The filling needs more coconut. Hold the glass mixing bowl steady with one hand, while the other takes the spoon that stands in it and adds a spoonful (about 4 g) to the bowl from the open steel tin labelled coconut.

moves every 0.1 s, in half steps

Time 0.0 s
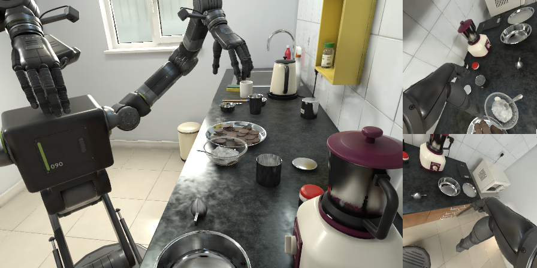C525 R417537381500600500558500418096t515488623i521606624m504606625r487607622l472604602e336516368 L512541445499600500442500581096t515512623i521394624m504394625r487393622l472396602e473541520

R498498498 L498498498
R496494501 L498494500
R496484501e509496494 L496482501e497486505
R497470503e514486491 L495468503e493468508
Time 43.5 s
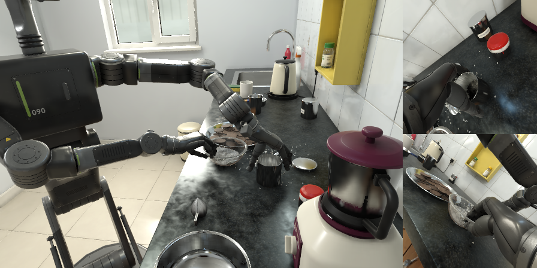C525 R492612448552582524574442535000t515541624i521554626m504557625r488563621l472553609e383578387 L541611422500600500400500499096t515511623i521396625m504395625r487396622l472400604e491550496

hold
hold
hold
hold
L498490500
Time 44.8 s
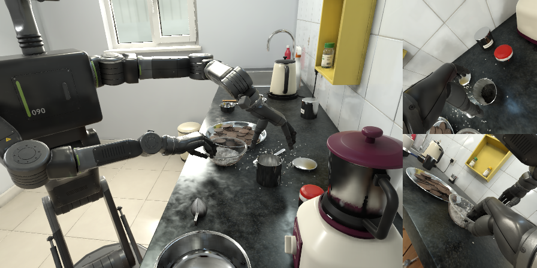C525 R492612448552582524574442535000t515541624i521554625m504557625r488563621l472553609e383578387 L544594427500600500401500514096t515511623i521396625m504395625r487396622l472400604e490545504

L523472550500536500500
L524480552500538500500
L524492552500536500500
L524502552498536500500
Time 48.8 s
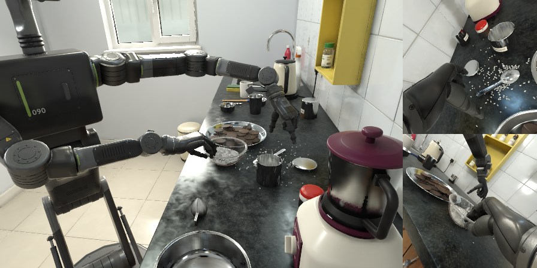C525 R492612449552582524574442535000t515541624i521554626m504557625r488563621l472553609e383578386 L563606465500600500452500588072t515512623i515394624m506457575r490460566l478461560e485545521

hold
L496498501t500494502i500506502
L496500499t500488502i500513502
L496504499t500485501i500517498
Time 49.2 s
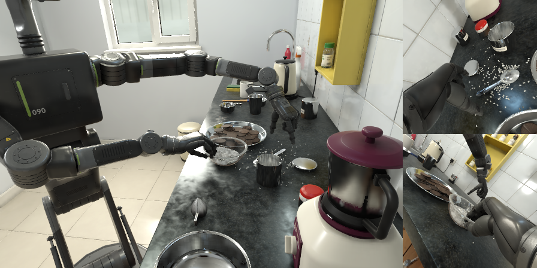C525 R492612449552582524574442535000t515541624i521554626m504557625r488563621l472553609e383578386 L563606465500600500452500588059t515504625i515404626m506457575r490460566l478461560e485545521

L498506498t500489499i500513495
L498508498500498500500t500492495i500510489
L496508499t500492490i501511485
L496510499t501489484i501511488
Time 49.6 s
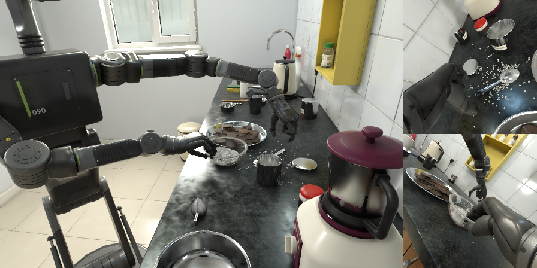C525 R492612449552582524574442535000t515541624i521554626m504557625r488563621l472553609e383578386 L563609464499600500451500587037t515491618i516421612m506457575r490460566l478461560e485545520

L496510501t501491486i501510493
L496510499t501489491i501509498
L496510499500498498500t501489497i501506500e502498498
L498510498t501490499i501505500e501498496
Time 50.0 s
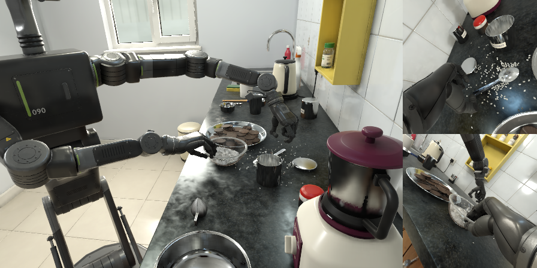C525 R492612449552582524574442535000t515541624i521554626m504557625r488563621l472553609e383578386 L562612464500600499451500587019t517478607i517431608m506457575r490460566l478461560e485546520

L498508498t500500499i500501499m500500499
L496510499t500499499i501505498m500500498r500500498l501500498
L496510499t500502500i500502500m500499500r500500499l501500500
L496510499t500497500m500500501
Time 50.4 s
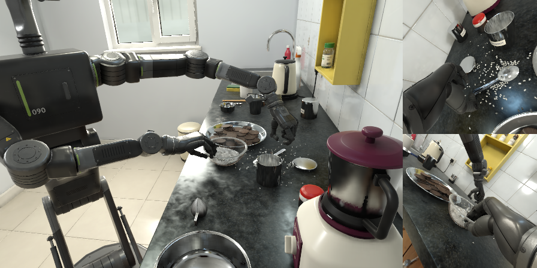C525 R492612449552582524574442535000t515541624i521554626m504557625r488563621l472553609e383578386 L563614464500600499450501587016t517476606i518434607m506456574r490460565l479461559e485546520

L496510499500498500500t500497500m500500501r500500501l500500501
L496510499t500496499i500504499m500500499r500500499l500500499
L496510499t500499500i499500500m501500500r500500501l500500501
Rt506524489i498479490m501494497l501500500 L496510499t501499500i500499500m500499500
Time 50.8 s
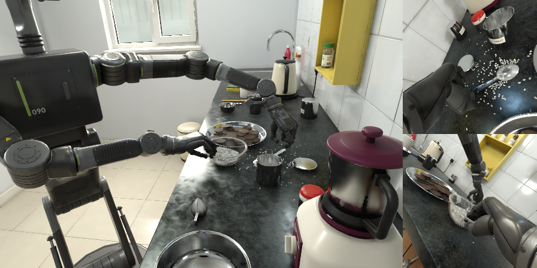C525 R492612449552582524574442535000t515541624i521554626m504557625r488563621l472553609e383578386 L562617464500600499450501586012t517473606i518435607m506457574r490460566l479461559e485547519

L496510499m500500501r500500501l500500501
L498508498t500499500
L498506498
L496504499500498500500
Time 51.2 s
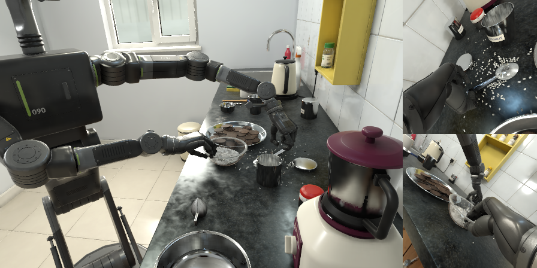C525 R492612449552582524574442535000t515541624i521554626m505557625r488563621l473553609e383578386 L562619464500600499450501586012t517472606i518434608m506457574r490460566l479461560e485547518

hold
hold
hold
hold
hold
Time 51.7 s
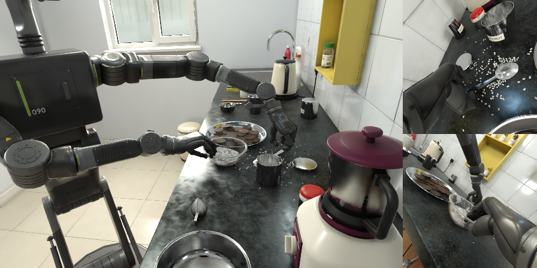C525 R492612449552582524574442535000t515541624i521554626m505557625r488563621l473553609e383578386 L562620464500600499449500586012t517472606i518434608m506457574r490460566l479461560e485547518

hold
L498498498
L498500500
L498504500
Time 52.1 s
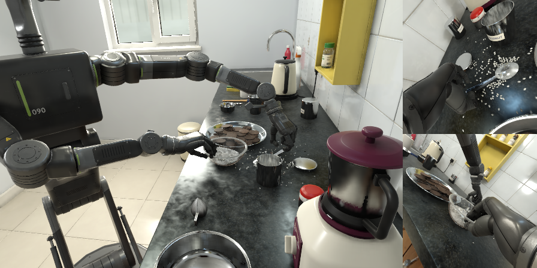C525 R492612449552582524574442535000t515541624i521554626m505557625r488563621l473553609e383578386 L562620464500600499449500586012t517472606i518434608m506457574r490460566l479461560e485548518

L498508500
L498512498
L498514500
L498514500
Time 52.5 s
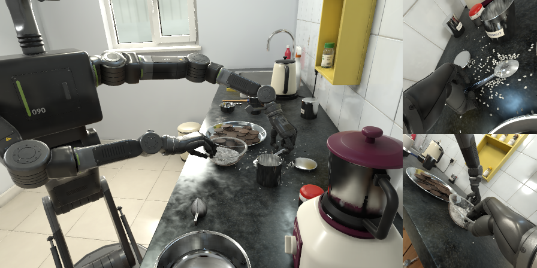C525 R492612449552582524574442535000t515541624i521554626m505557625r488563621l473553609e383578386 L562623464500600499449500586012t517472606i518434608m506457574r490460566l479461560e486549517

L498510500
L496506499
hold
hold
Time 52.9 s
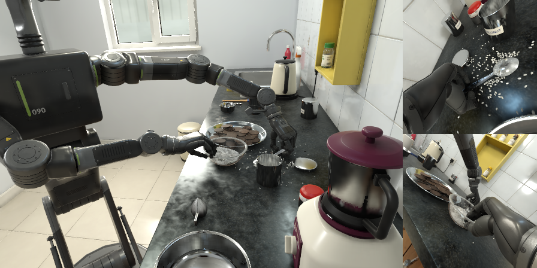C525 R492612449552582524574442535000t515541624i521554626m505557625r488563621l473553609e383578386 L563625464500600499449501586012t517472606i518434608m506457574r490460566l479461560e486550516

hold
hold
hold
L498498500
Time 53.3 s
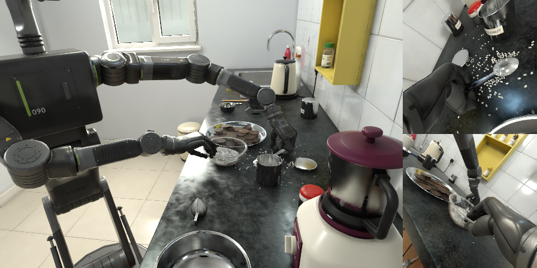C525 R492612449552582524574442535000t515541624i521554626m505557625r488563621l473553609e383578386 L563625464500600499449501586012t517472606i518434608m506457574r490460566l479461560e486550517

hold
L496500499
hold
L496500499
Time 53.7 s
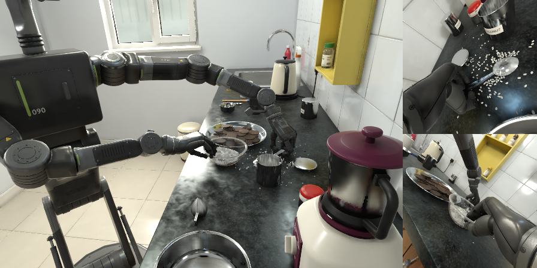C525 R492612449552582524574442535000t515541624i521554626m505557625r488563621l473553609e383578386 L563626464500600499449501586012t517472606i518434608m506457574r490460566l479461560e486550516

hold
L498500500
hold
hold
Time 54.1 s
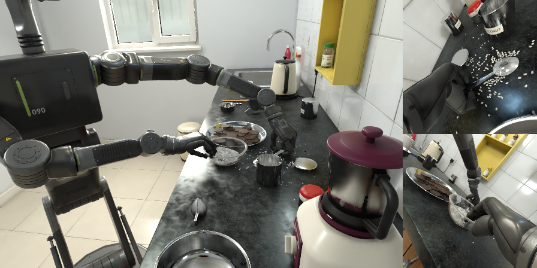C525 R492612449552582524574442535000t515541624i521554626m505557625r488563621l473553609e383578387 L563626464500600499449501586012t517472606i518434607m506457574r490460566l479461560e486550516

hold
hold
Lt500495501i500504501
L496500499
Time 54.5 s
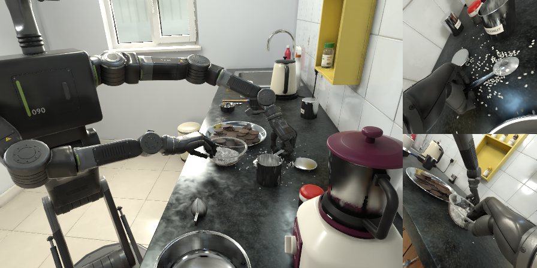C525 R492612449552582524574442535000t515541624i521554626m505557625r488563621l473553609e383578387 L563626464500600499449501586011t517471606i518434607m506457574r490460566l479461560e486550516

Lt500496500
Lt500498500i500505500
L496500501
Lt500499500i500505500
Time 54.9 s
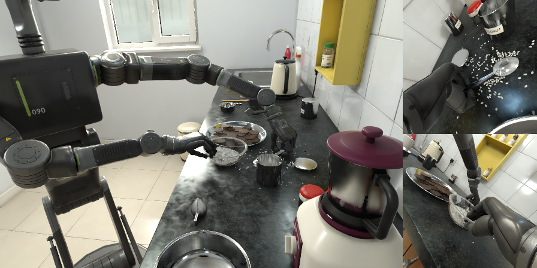C525 R492612449552582524574442535000t515541624i521554626m505557625r488563621l473553609e383578387 L563626464500600499449501586004t517467606i518440608m506457574r490460566l479461560e486550516

L496498501t500501500i500500501
Lt500499499i500502499m500500499r500500499l500500499
Lt501496498i501505498m500500497r500500497l500500497
L498500500t501495497l501500497
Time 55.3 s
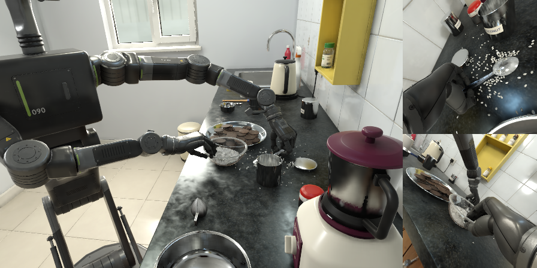C525 R492612449552582524574442535000t515541624i521554626m505557625r488563621l473553609e383578387 L563626465500600499449501586002t518467606i518441607m506457572r490460565l478461558e486550516

Lt501495498i501505498m500500497r500500497
Li501505498m500500497r500500497l501499497
L496498499m500500497r500500497
Lm500500497r500500497
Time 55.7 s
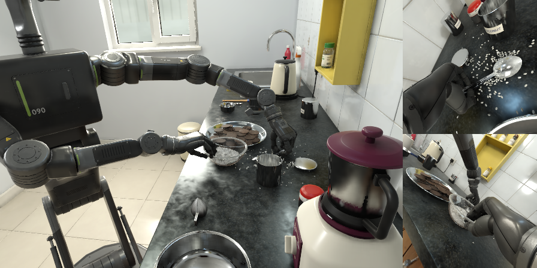C525 R492612449552582524574442535000t515541624i521554626m505557625r488563621l473553609e383578387 L563626465500600499449501586001t518466606i519443606m506457569r490460561l479460555e486550516

Lt500495498m500500497r500500497l500500498
hold
L498500498i500504499m500500497r500499497l500500498
hold
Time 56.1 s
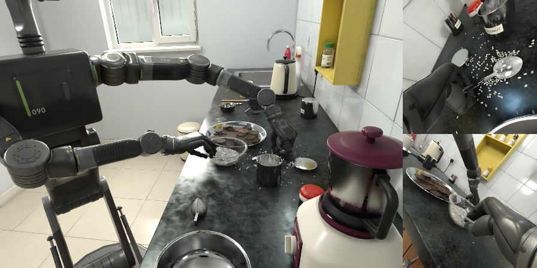C525 R492612449552582524574442535000t515541624i521554626m505557625r488563621l473553609e383578387 L563626465500600499449501586001t518466606i519443607m506457565r491460558l479460553e486550516

L496498499
Li501505499m500499498r499499499l500499499
Ri498479489m500495498
hold
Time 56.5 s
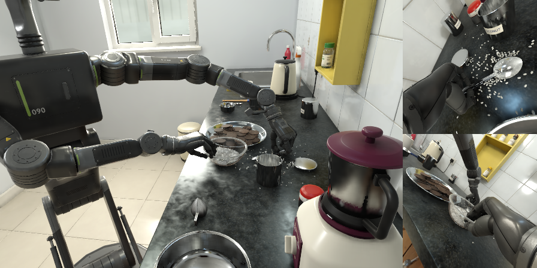C525 R492612449552582524574442535000t515541624i522554626m505557625r488563621l473553609e383578387 L562626464500600499449501586001t517466606i519443607m506456563r490459557l478459552e486550516

Lt501494497m500499499r500499499l500499499
hold
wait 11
L498494498
L498490498
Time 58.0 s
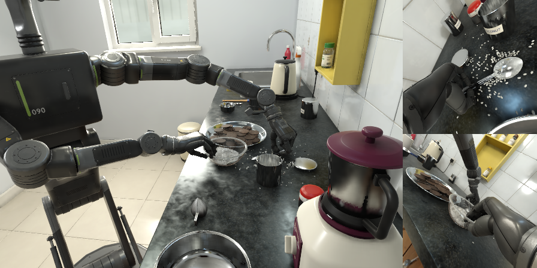C525 R492612448552582524574442535000t516541624i522554625m505556625r488563621l473553609e383578387 L563626464500600499449500586002t517466606i519444607m506455563r490458556l478458551e486550516

L498486498
L496482501
L496478499
L496476499
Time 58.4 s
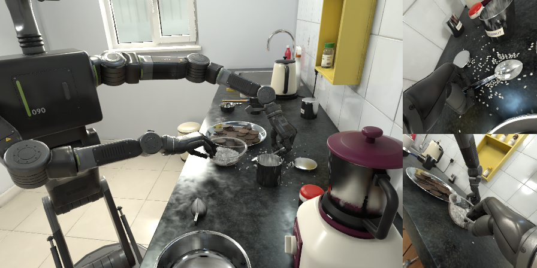C525 R492612449552582524574442535000t516541624i522554625m505556625r488563621l473552609e383578387 L562623464500600499449500586002t517466607i519444607m506455563r490458556l478458551e486549517

L493476497
L493474497
L493474495
L491474496
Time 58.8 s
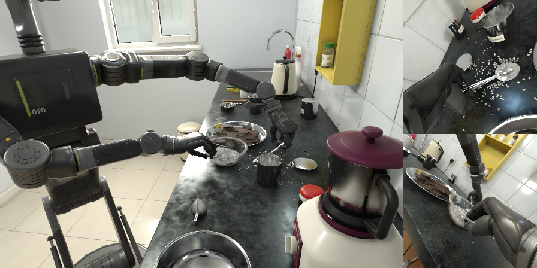C525 R492612448552582524574442535000t516541624i522554625m505556625r488563621l473552609e383578387 L562619464500600499449501586002t517466607i519444607m506455563r490458556l478458551e485547519

L489472496
L491472496
L491476496
L491480496
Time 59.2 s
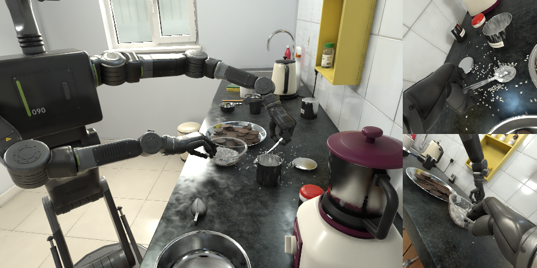C525 R492612449552582524574442535000t516541624i522554625m505556625r488563621l473552609e383578387 L560614463500600499449500586002t517466607i519444607m506455563r490458556l478458551e484545521

L493486495
hold
hold
hold
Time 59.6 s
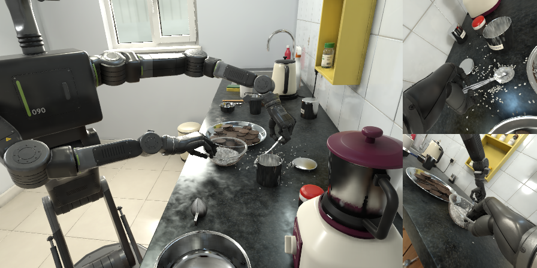C525 R492612448552582524574442535000t516541624i522554625m505556625r488563621l473552609e383578387 L560612463500600499449501586002t517466607i519444607m506455563r490458556l478458551e484545522

hold
hold
hold
hold
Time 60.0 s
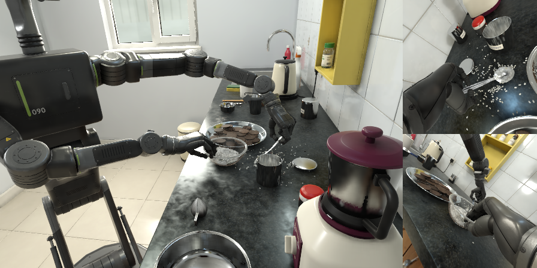C525 R492612449552582524574442535000t516541624i522554625m505556625r488563621l473552609e383578387 L560612463500600499449500586002t517466607i519444607m506455563r490458556l478458551e484545522

hold
L493490497
L489484496
L484474491
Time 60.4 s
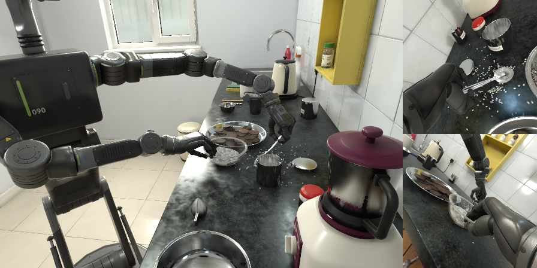C525 R492612449552582524574442535000t516541624i522554625m505556625r488563621l473552609e383578387 L559612462500600499449500586002t517466607i519444607m506455563r490458556l478458551e484544523

L479468488
L474462483
L469460482
L465462479
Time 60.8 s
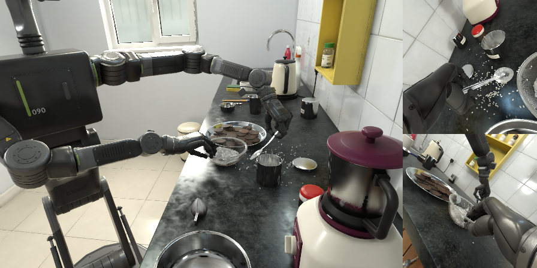C525 R492612449552582524574442535000t516541624i522554625m505556625r488563621l473552609e383578387 L555605459500600499449501586002t517466607i519444607m506455563r490458556l478458551e482542526

L462466478
L462470476
L459472474
L459476474
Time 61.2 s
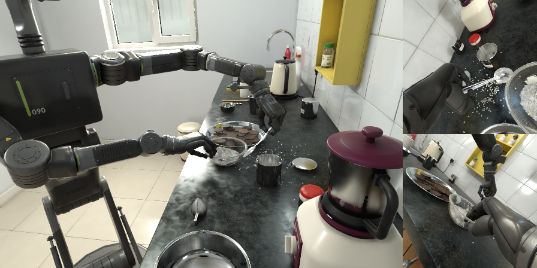C525 R492612449552582524574442535000t516541624i522554625m505556625r488563621l473552609e383578387 L547599455500600500449500586002t517466607i519444607m506455563r490458556l478458551e480540529

L461480474
L464482475
L466480477
L473476477500494500500t500496499i500503499r500499500
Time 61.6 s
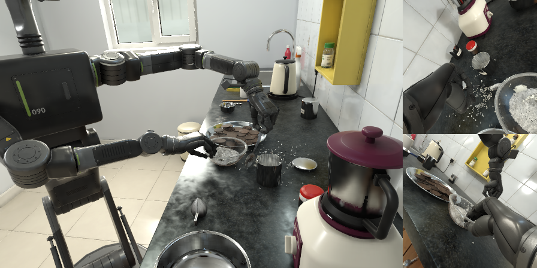C525 R492612449552582524574442535000t516541624i522554625m505556625r488563621l473552609e383578387 L540595449500600500449500586000t518462604i519447606m506455562r490458556l478458551e479539531

L479472480500488500500
L488464482500482500500
L495458487500476500500t501497499i501504498
L499454488500472500500
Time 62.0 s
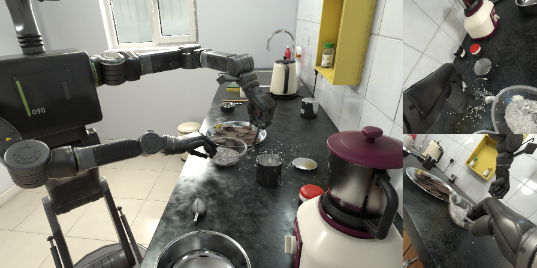C525 R492612449552582524574442535000t516541624i522554625m505556625r488563621l473552609e383578387 L538588446500600500438500579000t518461605i519447607m506455562r490457556l478458551e479539530

L500452490500470500500
L499454488500468500500t500496499
L501456485500468500500
L500460484500466500500
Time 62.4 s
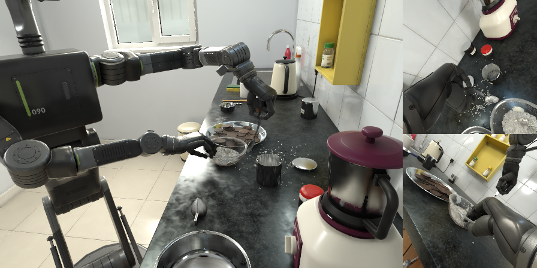C525 R492612449552582524574442535000t516541624i522554625m505556625r488563621l473552609e383578387 L538579444500600499422500563000t518461605i520447607m506455562r490457556l478458551e481539528

L500460482500464500500i500504498
L497464478500464500500
L497466478502464500500
L497472476502464500500e520498459
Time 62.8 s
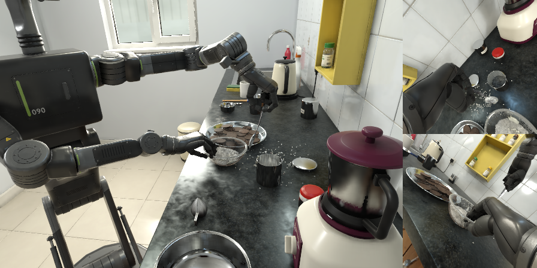C525 R492612449552582524574442535000t516541624i522554625m505556625r488563621l473552609e383578387 L538572440500600500409500541000t518461606i519447607m506455562r490457556l478458551e485541521

L501476475500462500500
L500486473500464500500
L500494473502464500500
L502496473502462500500
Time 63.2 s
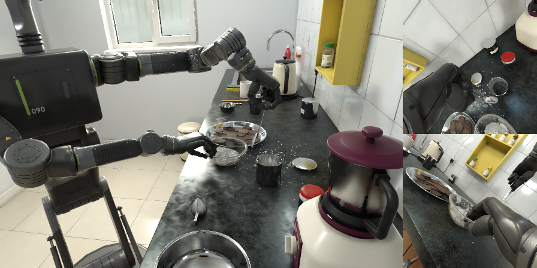C525 R492612448552582524574442535000t516541624i522554625m505556625r488563621l473552609e383578387 L539569434500600500401500515000t518461606i519447607m506455562r490457556l478458551e489541510

L502498473500462500500
L502500473500464500500e512496450
L500500473500464500500e510498444
L500498473500462498500e508502443
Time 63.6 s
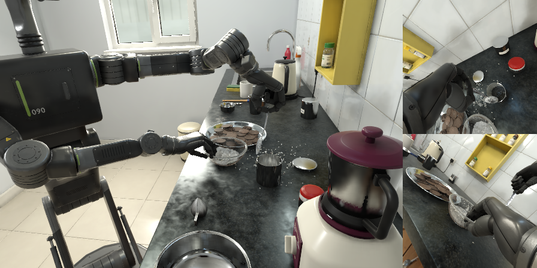C525 R493612448552582524574442535000t516541624i522554625m505556625r488563621l473552609e383578387 L540570429500600500400500491000t518461606i519447607m506455562r490457556l478458551e492541499

Rt506523490i497478489r501497499 L500498473500464500500e506498443
L503498475502466500500e504498442
L502498479502470500500e501500451
L499498484500478500500
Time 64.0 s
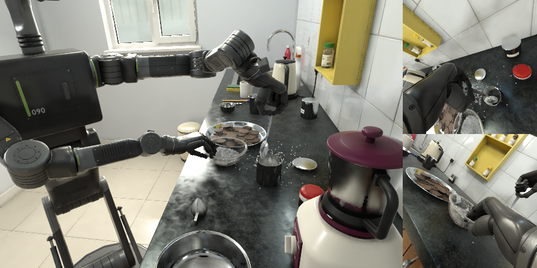C525 R493612448552582524574442535000t516541624i522554625m505556625r488562621l473553609e383578387 L541570423500600500407500463000t518461606i519447607m506455562r490457556l478458551e492541487

L498498490500484498500
hold
hold
hold
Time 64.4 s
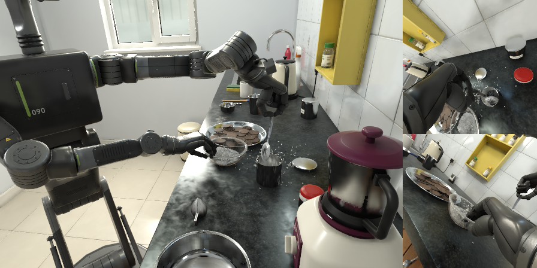C525 R493612448552582524574442535000t516541624i522554625m505556625r489562621l473553609e383578387 L542570422501600500410501457000t518461606i519447607m506455562r490457556l478458551e492541483

Li501505497
L498496502
L501498506502502498500
L505498513503504493500
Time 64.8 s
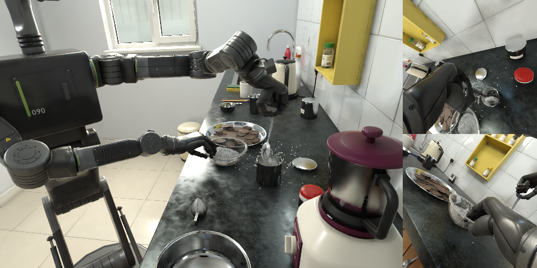C525 R493612448552582524574442535000t516541624i522554625m505556625r489562621l473553609e383578387 L542570422501600500410501457000t518461606i519447607m506455562r490457556l478458551e492541484

L509498523504504491500
L512502526504504489500
L511508522503506487500
L503516516503504487500
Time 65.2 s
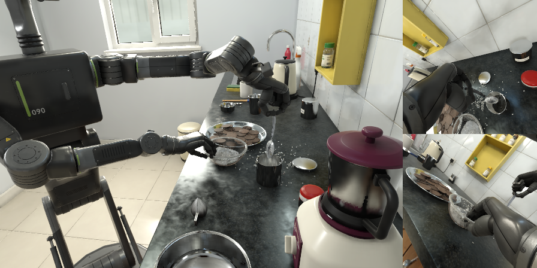C525 R493612448552582524574442535000t516541624i522554625m505556625r489562621l473553609e383578387 L545571427509600503409509461000t518461606i519447607m506455562r490457556l478458551e492542489

L495524507504502489500
L490532500504502489500
L489536496502502489500
L489538498502500491500
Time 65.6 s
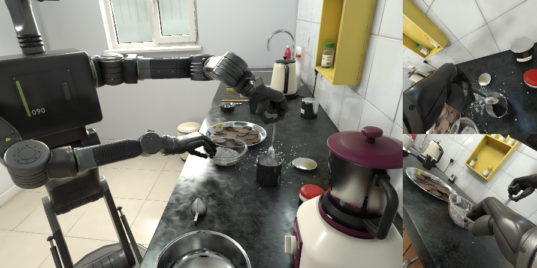C525 R493612448552582524574442535000t516541624i522554625m505556625r489562621l473553609e383578387 L545578428517598505409518463000t518461606i519447607m506455562r490457556l478458551e492545492

L489536498502500491500
L489532498502500491500
L494530499
L496526499502500498500
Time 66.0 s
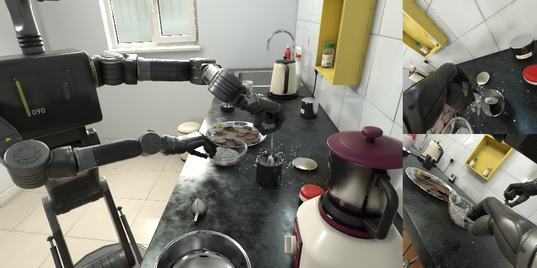C525 R493612448552582524574442535000t516541624i522554625m505556625r489562621l473553609e383578387 L544586427522597507410523463000t518461606i519447607m506455562r490457556l478458551e492548492

L497520495502500498500
L497514486
L493510479
L487506478e500498484
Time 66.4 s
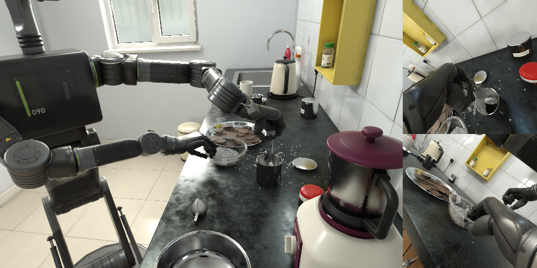C525 R493612448552582524574442535000t516541624i522554625m505556625r489562621l473553609e383578387 L543590425523597507410524463000t518461606i519447607m506455562r490457556l478458551e492550489

L480502482500500498500
L472500486
L467502489
L465504489
